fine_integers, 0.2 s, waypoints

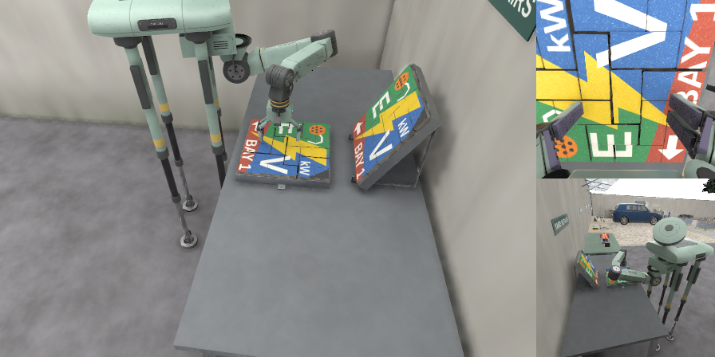R 347 -366 77, 0 0 -100, -96 27 0, 120. Base. Camera 187 -1343 858, 8 70 -71, 99 -13 -2
34712,-36567,7682,-19016,24963,-54,12000,0,0,0

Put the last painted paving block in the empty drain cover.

34553,-36242,11082,-19019,24966,-60,12000,-5,-10,0
